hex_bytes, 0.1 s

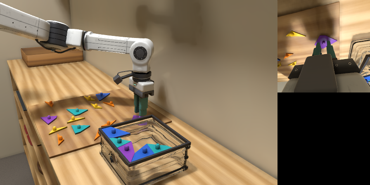R 14 392 810, 0 100 0, 51 0 -86, 22. Base. Camera 440, 1 37 93, 100 -2 0

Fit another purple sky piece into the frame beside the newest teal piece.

80480A83A800800800C48800800800
